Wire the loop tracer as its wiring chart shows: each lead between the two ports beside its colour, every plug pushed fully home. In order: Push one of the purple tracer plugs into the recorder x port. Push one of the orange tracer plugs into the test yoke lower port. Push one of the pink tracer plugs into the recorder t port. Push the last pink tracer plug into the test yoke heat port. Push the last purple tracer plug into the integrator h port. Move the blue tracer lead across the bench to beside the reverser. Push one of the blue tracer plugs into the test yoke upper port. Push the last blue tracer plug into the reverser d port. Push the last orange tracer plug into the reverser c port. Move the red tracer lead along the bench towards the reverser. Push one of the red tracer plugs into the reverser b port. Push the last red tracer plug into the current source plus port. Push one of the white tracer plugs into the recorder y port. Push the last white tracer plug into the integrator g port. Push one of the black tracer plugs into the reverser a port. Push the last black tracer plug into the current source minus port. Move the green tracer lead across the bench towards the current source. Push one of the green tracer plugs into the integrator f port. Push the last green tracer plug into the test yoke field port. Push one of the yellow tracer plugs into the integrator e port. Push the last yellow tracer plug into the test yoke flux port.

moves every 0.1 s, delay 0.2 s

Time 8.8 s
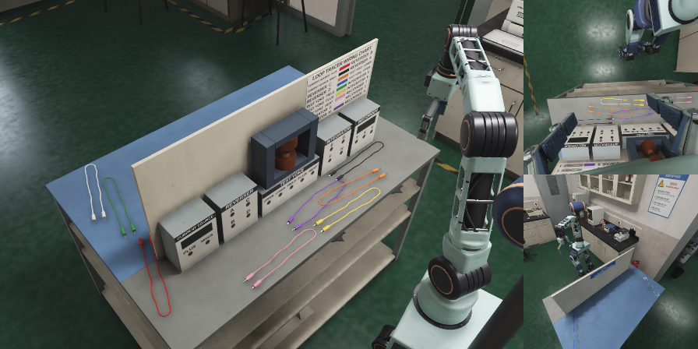C545 R627709507500600500441500419138e615646421

hold
B500499500
B500497499
B501493498
B501489496
B501486495
B501483494
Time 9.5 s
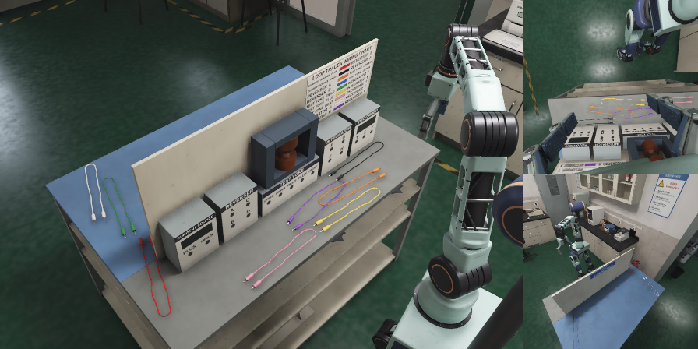C545 R628708508500600500441500419138e616646422

B502480493
B502477492
B503474492
B503472491
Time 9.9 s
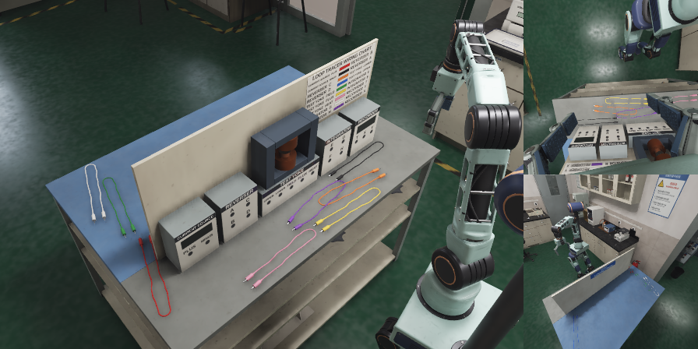C545 R634709514500600500440500420138e620646428

B503470490
B502467489
B503465488
B503464488
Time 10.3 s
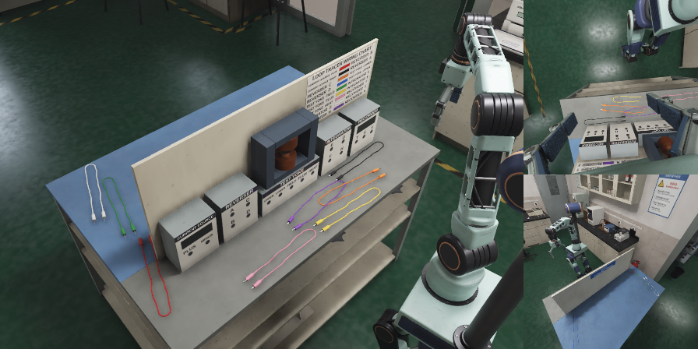C545 R643709524500600500437500422138e627646439

B503463488
B503462487
B503461487
B503461487
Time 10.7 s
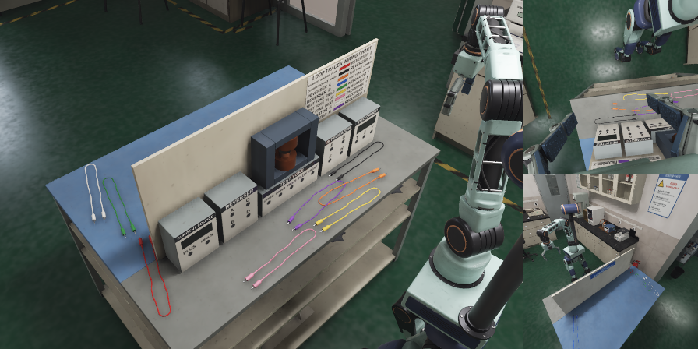C545 R656709537500600500435500424138e637646452

B503461487
B504462487
B504462487
B503463487
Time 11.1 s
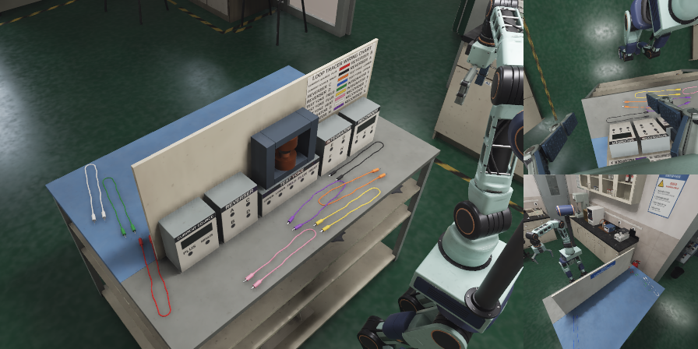C545 R671709550500600500432500427138e649646466

B503463488
B503465488
B503467489
B502468489
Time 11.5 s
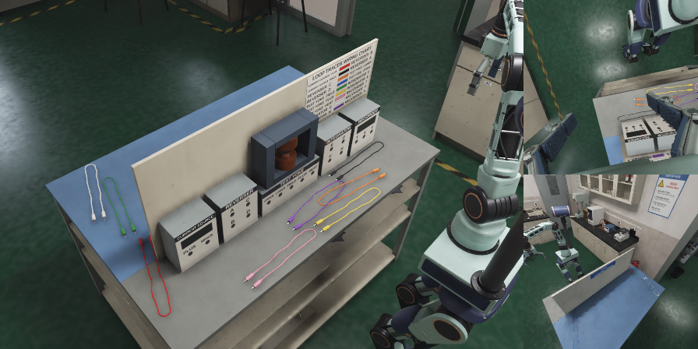C545 R686709563500600500429500430138e660646479

B502471490
B502474491
B502477492
B502479493
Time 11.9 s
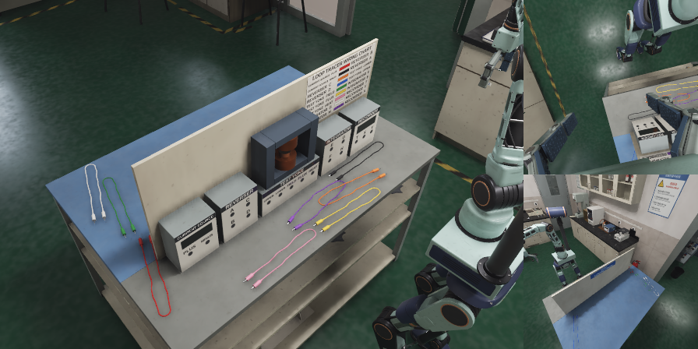C545 R699709573500600500427500432138e670646490

B502482494
B502485495
B501489496
B501492498
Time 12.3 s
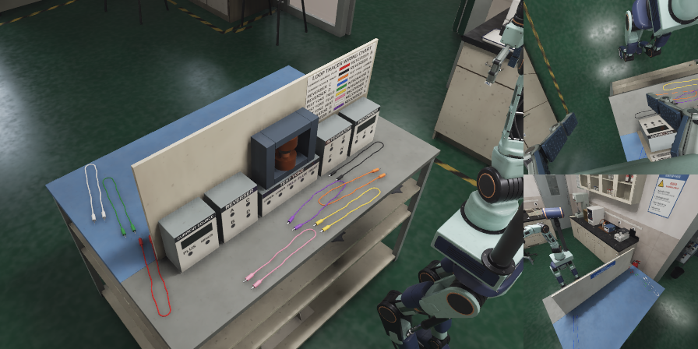C545 R708709579500600500425500434138e677646497

B500496499
hold
hold
hold
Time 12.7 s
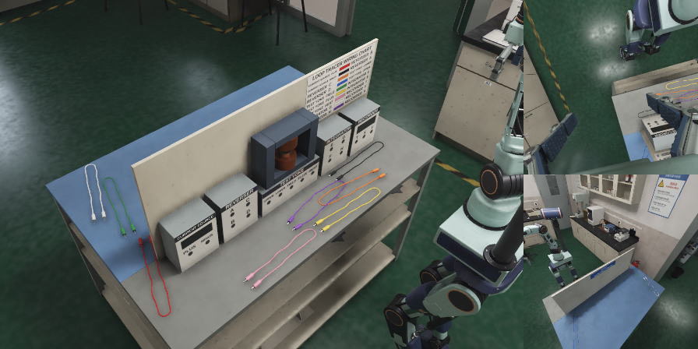C545 R711709581500600500425500434138e680646500

hold
R489506500498497501460
R477513500496494502460
R465520499494492502460
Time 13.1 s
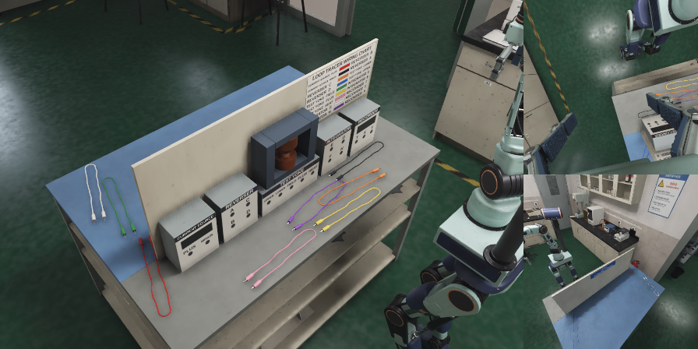C545 R711709581500600500425500434138e680646499

R458524497494490502460
R453527494494488502460
R449529491494488502460
R447529489495488502460
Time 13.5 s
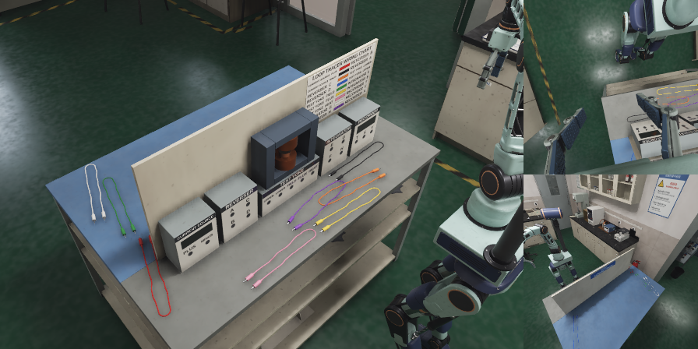C545 R697716581498600492433493426101e677647501

R448527487497488502460
R449527485497488503463
R449527483498488503500
R450527482499489502500
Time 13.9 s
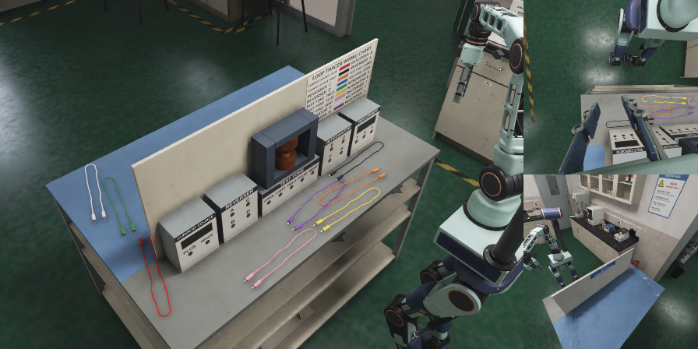C545 R675729576498599484448486416043e673647500

R449526480500489502500
R449525479500489502500
R450525477501488503500
R451525476502489503500
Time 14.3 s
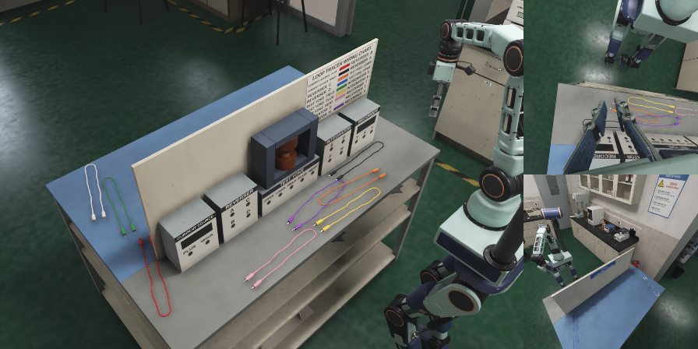C545 R652741568498598482464482408020e670646499

R451524474502489503500
R450523473502489504500
R452523473502489504500
R453523472503489504500
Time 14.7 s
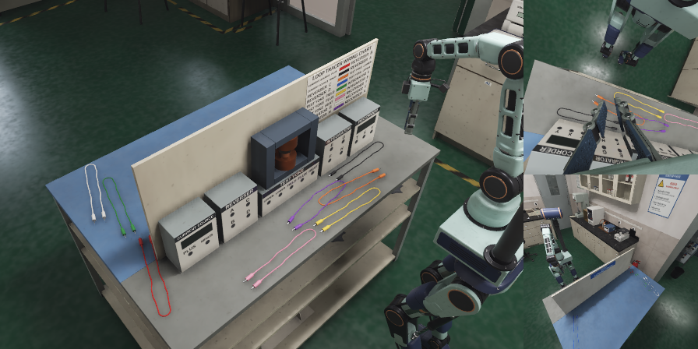C545 R631752558498599483481483403020e666647497

R452523472503489505500
R452523472503490505500
R452524472503490505500
R453524472502489505500
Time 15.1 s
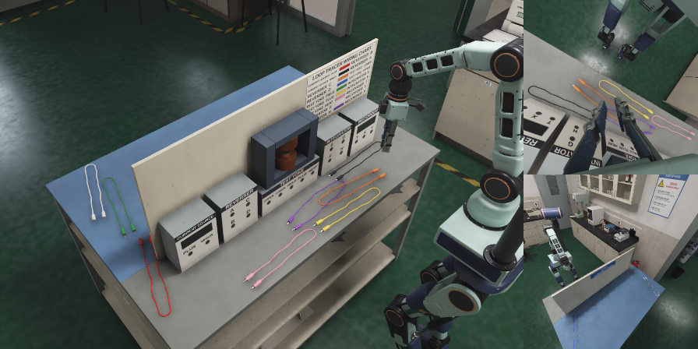C545 R610762546496599487498487401020e660648497

R452524471502489505500
R451524472502489506500
R453523473501489506500
R452524473501488505500
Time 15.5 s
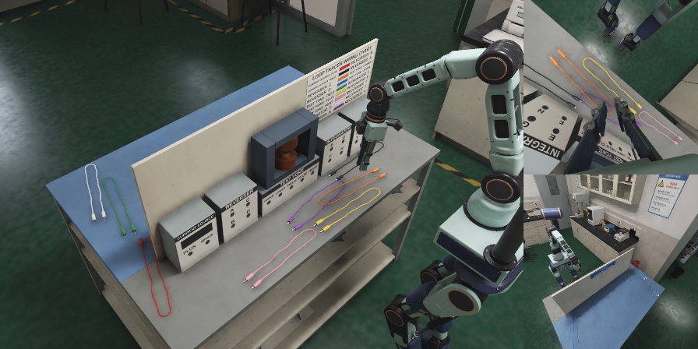C545 R588773533491599489515491402020e651651499

R451524474501489505500
R450524473501489506500e467519502
R452523473501489506500
R453523473501489505500
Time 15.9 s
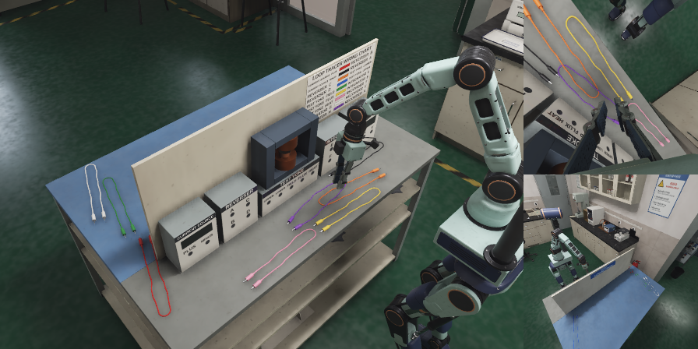C545 R568783521487598489532494406020e638657502

R454523475501489505500
R460522479501490505500
R467520482500492505500
R476519487500495504500
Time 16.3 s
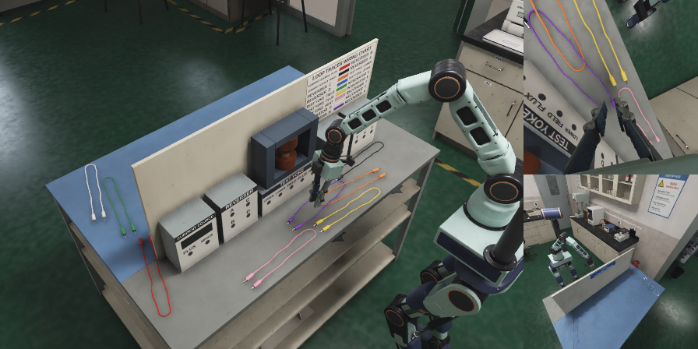C545 R547794509482598487548497412020e623667502

R484517493500497503500
R492510498
hold
hold
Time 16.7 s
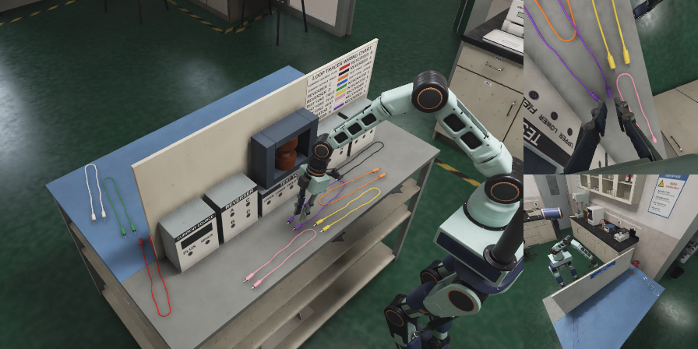C545 R536802503479597485556500417020e615676502

hold
R500506500
R500513500
R499518500
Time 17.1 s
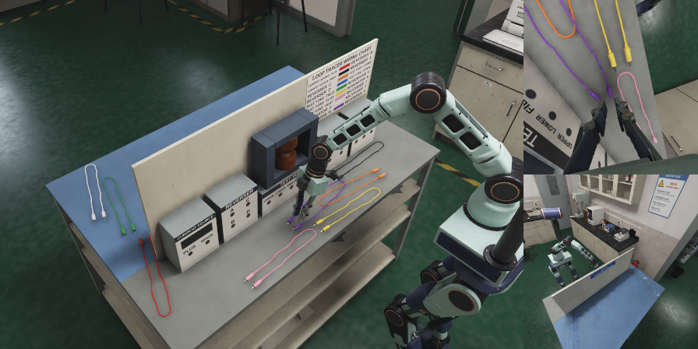C545 R535803503478597485556500417020e615676503

R499519500
R500519500
R500517500
R500513501
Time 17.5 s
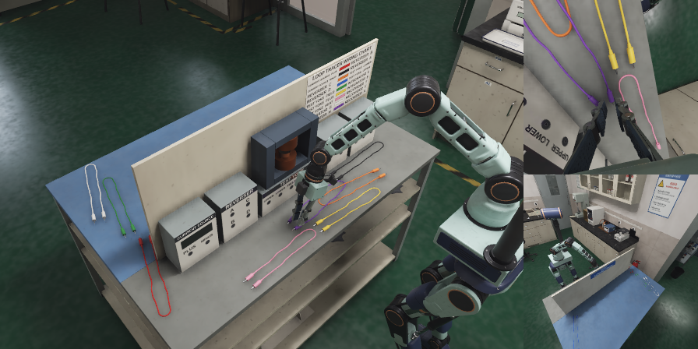C545 R535810503478597485556500417020e612680504

R500509500
R500505500
R500503500
hold
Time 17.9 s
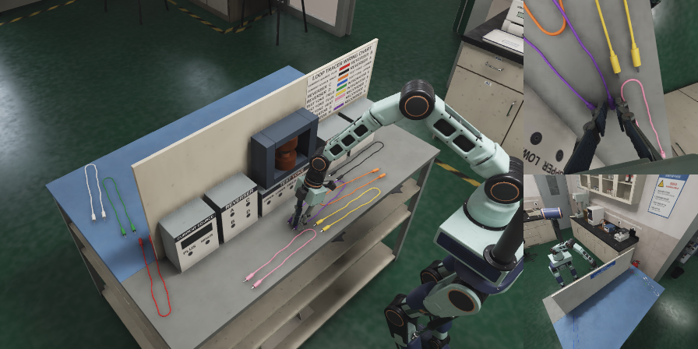C545 R535816503478596485556500417020e610684505

hold
R500502500500500499490
R500502500500500499490
R500502500500500500490
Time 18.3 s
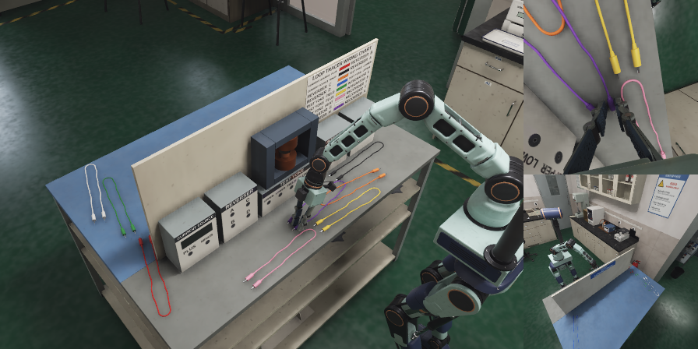C545 R535816503478597485556500417020e610684505

R501501499500500500485
hold
hold
R501495500
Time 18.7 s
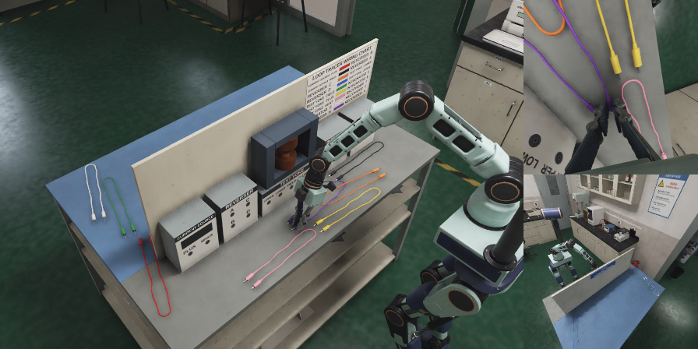C545 R535816503479597486556500417012e609684505

R501484501
R502470505500502501500
R506459510499505501500
R509453515498507502500
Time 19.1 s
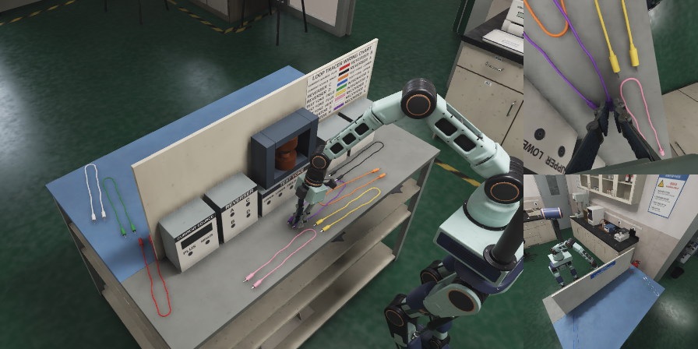C545 R535812503478597486556500417011e611682505

R511450518498508502500
R513450519498508502500
R513449519498508502500e532472493
R513449519499508502500
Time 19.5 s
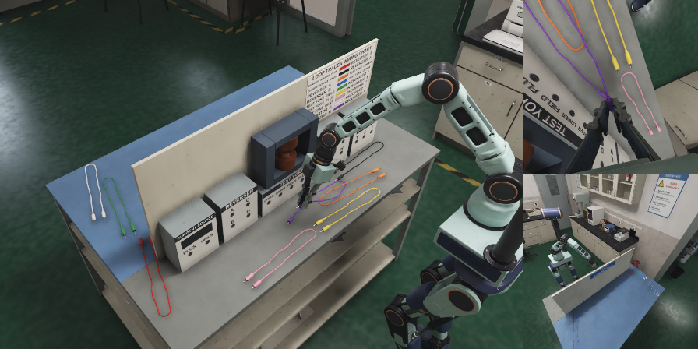C545 R540791510473595486546500411011e622670505

R513449519499507502500
R513448519499507502500
R514447519499507502500
R513447517499506502500
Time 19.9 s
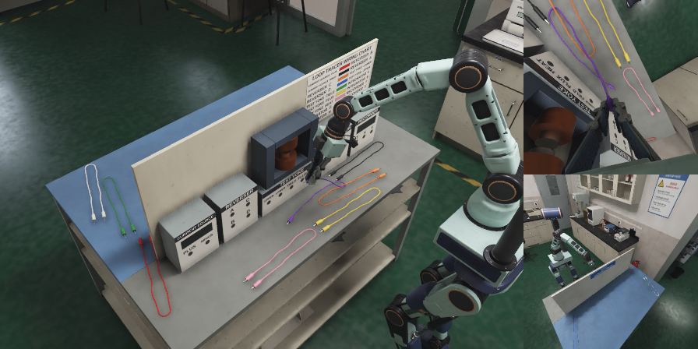C545 R546769518468594488536500407011e636658501

R513448516499506502500
R512448516499506502500
R512448515499505502500
R511447515499505502500
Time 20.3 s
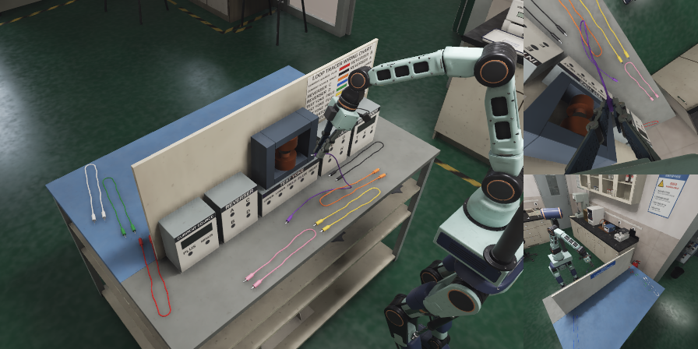C545 R552745526464593490526500404011e649651496

R510446514499506502500
R509446513500506502500
R508446512500506502500
R508446511499507502500
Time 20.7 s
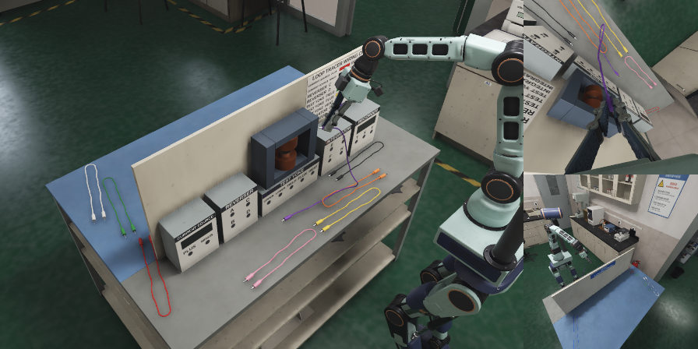C545 R556722532460591493518500402011e658647492

R507446510499507502500
R507445509500506503500
R506444509500506503500
R507445509500506503500
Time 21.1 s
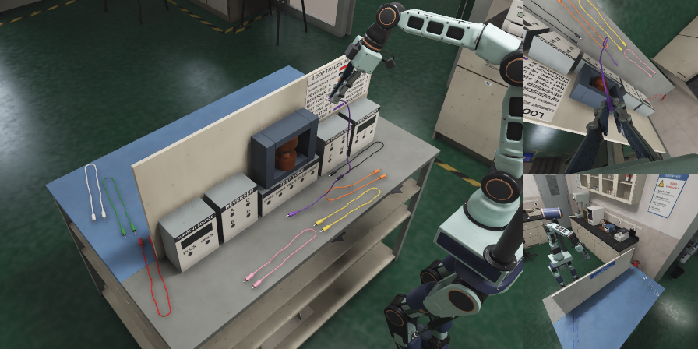C545 R560698536456590496508500400011e662646489

R507446510500506503500
R509447511500506503500
R512447514500506504500
R516453518500506504500
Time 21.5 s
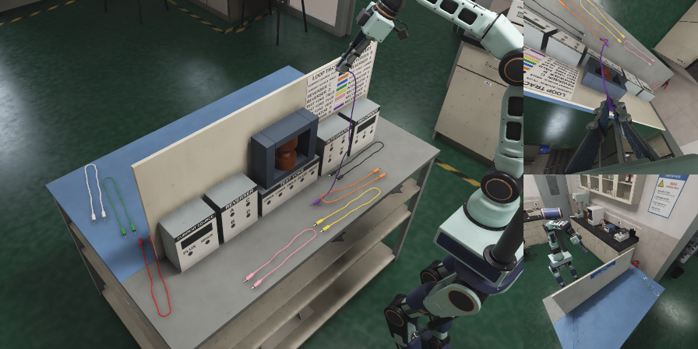C545 R563674540452588501499500400011e662646490

R521461522500506504500
R523472524500506503500
R522482524500504503500
R518490519500503502500
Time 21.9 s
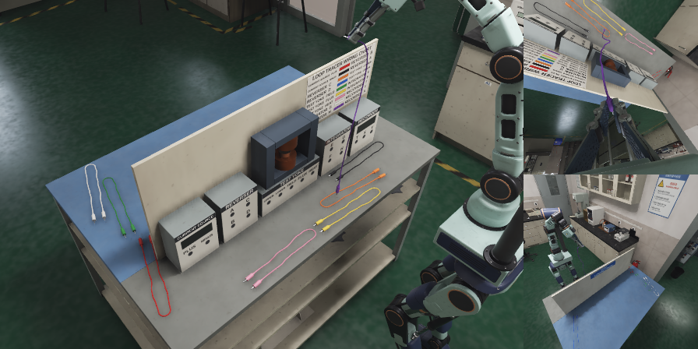C545 R571655548447585506489500401011e659647495

R514495515
R509498509500502500500
R503500504500501500500
hold
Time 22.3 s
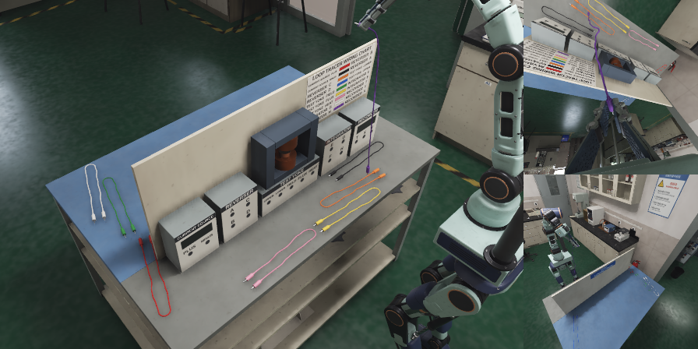C545 R579650556446584508485500401011e660648499

R500500500
hold
hold
hold
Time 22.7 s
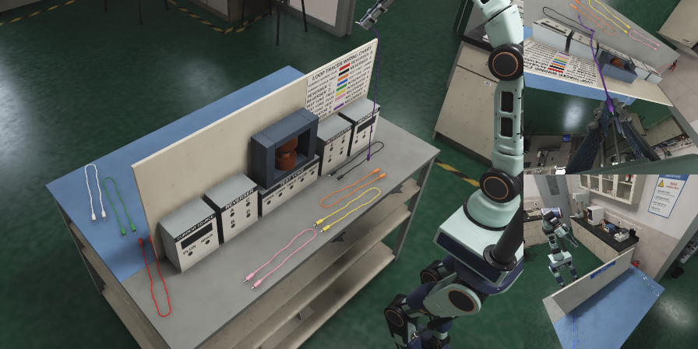C545 R579650556446584508485500401011e661648499

hold
hold
hold
hold
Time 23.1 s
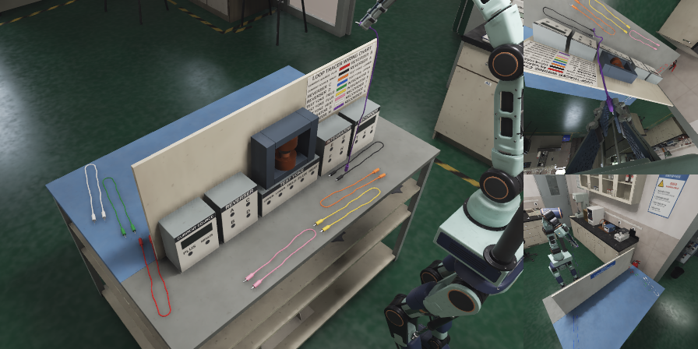C545 R579651556446584508485500401011e661648499

hold
hold
hold
hold
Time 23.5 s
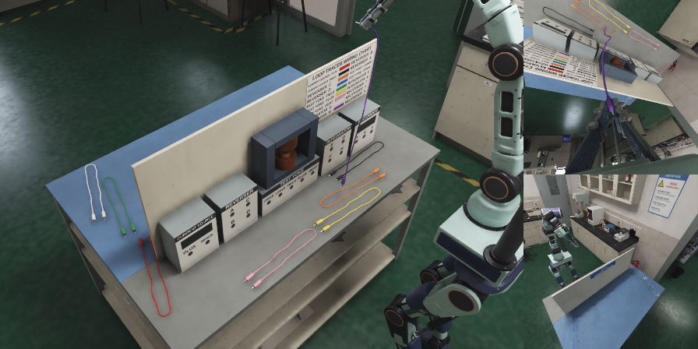C545 R579650556446584508485500401011e661648499

hold
hold
hold
hold
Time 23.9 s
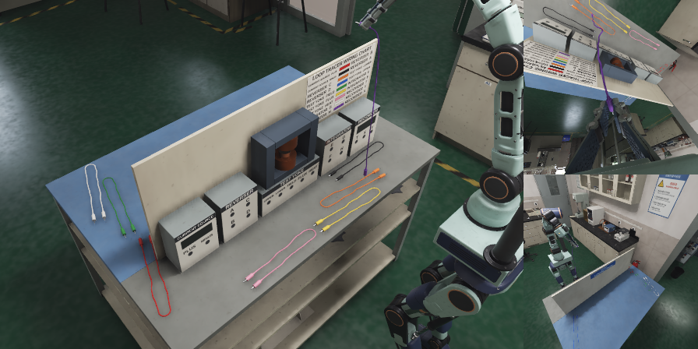C545 R579650556446584508485500401011e661648499

hold
hold
hold
hold
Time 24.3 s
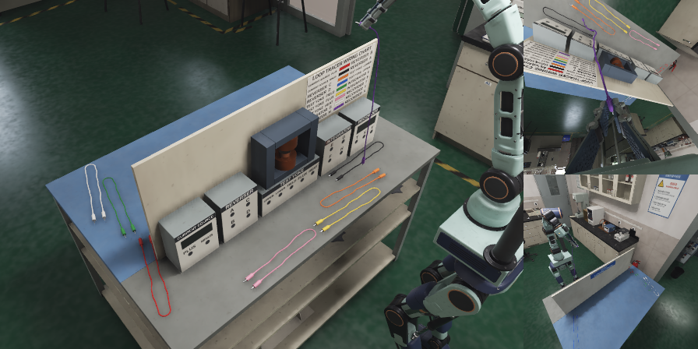C545 R579650556446584508485500401011e661648499

hold
hold
hold
hold
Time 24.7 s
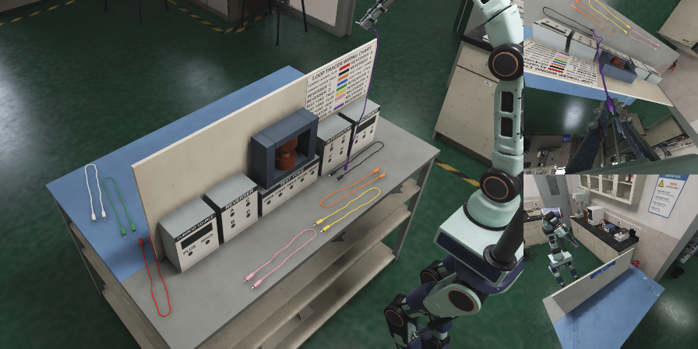C545 R579650556446584508485500401011e661648499

hold
hold
hold
hold
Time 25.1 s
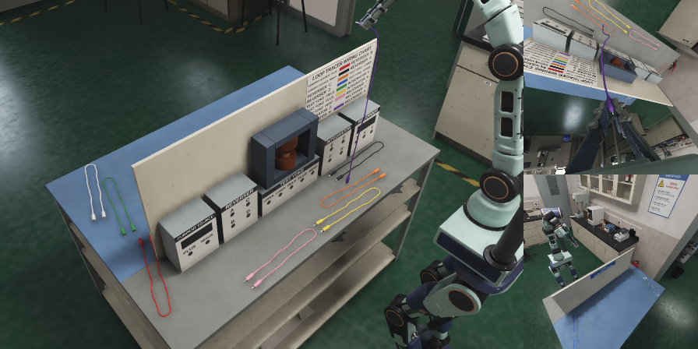C545 R579650556446584508485500401011e661648499

hold
hold
hold
hold
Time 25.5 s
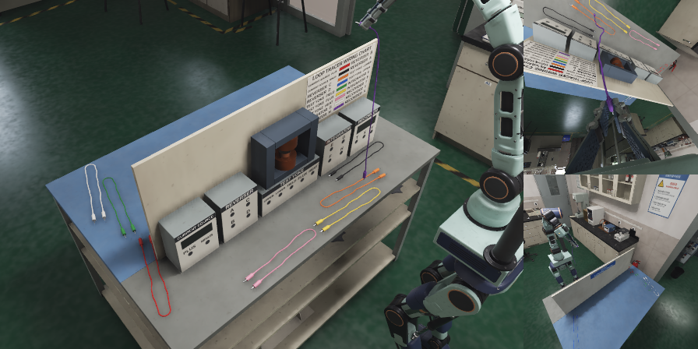C545 R579650556446584508485500401011e661648499

hold
hold
hold
R501500502
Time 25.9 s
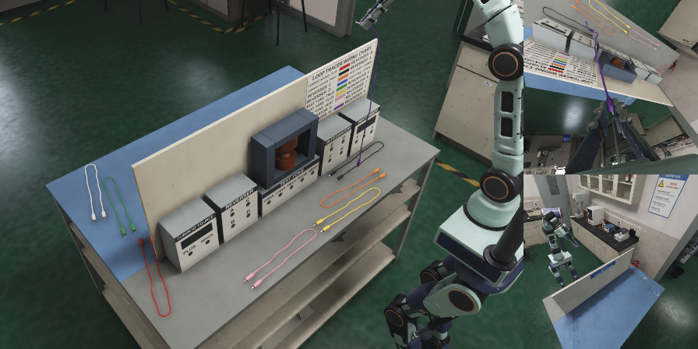C545 R579650556446584508485500401011e661648499

R508500510500501501500
R516501520501502503500
R525501529501504505500
R530501536501505505500
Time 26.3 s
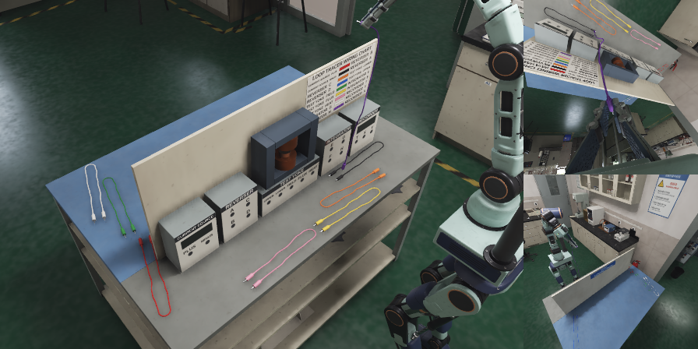C545 R581651559445583509484500401011e661648499

R532501542501506505500
R533502546502506505500
R534501547502506506500
R534500547503507507500
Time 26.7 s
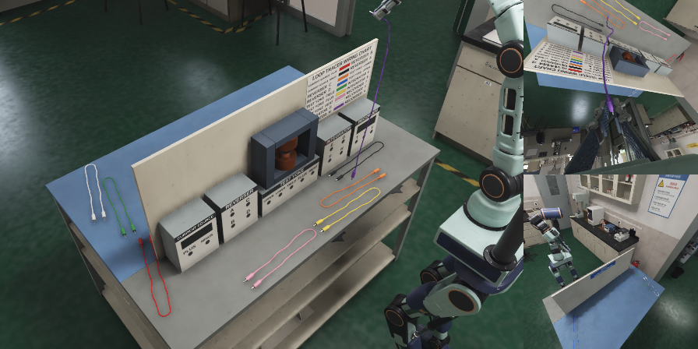C545 R594651575439578514476499403011e667647500

R532501548503508507500
R531502548503508507500
R530502549503508507500
R530502549503508508500
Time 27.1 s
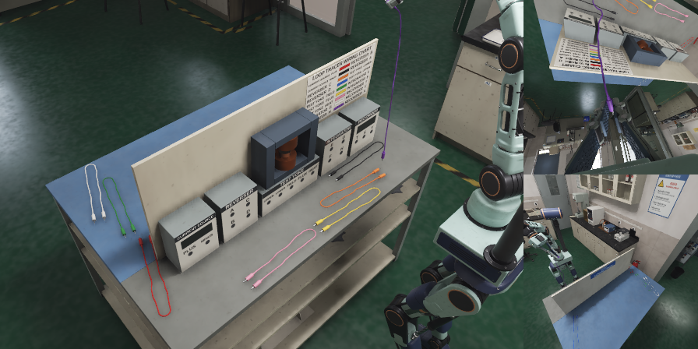C545 R609652596434571523467500406011e671649506

R529503549504509508500
R528504550504509507500
R527506550504509507500
R526510551504510507500
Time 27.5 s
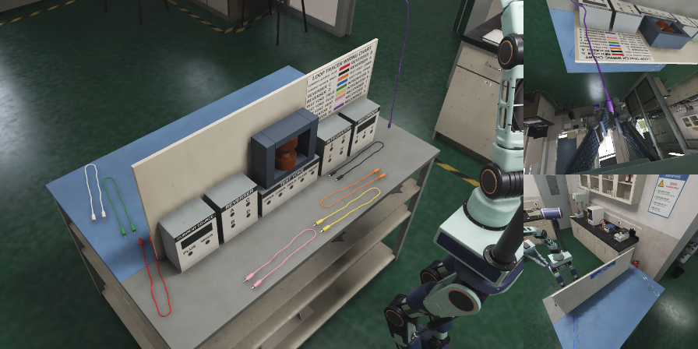C545 R621653617430562535456500410011e675652515

R525519546504511506500
R523528537503510503500
R521539517500508499500
R520547497497505495500
